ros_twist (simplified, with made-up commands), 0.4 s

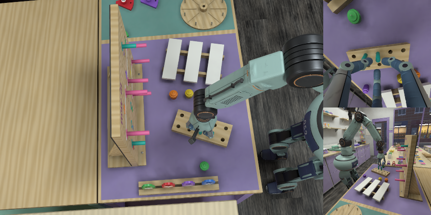R 476 -40 101, 0 0 -100, 50 -87 0, 26, tips 0 -21 147, 18 10 147, -18 10 146. Base. Camera 573 342 1368, 3 -35 -94, -100 6 -6

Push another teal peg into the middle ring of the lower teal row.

twist: {linear: {x: 0.003, y: -0.001, z: -0.084}, angular: {x: 0.00, y: 0.00, z: 0.00}}
gripper: {position: 0.018}
thumb: {thumb_x: 0.000, thumb_y: 0.014, thumb_z: -0.005}
index: {index_x: -0.018, index_y: -0.009, index_z: -0.006}
middle: {middle_x: 0.014, middle_y: -0.008, middle_z: -0.006}
cmd_vel: {linear: {x: 0.000, y: 0.000}, angular: {z: 0.000}}
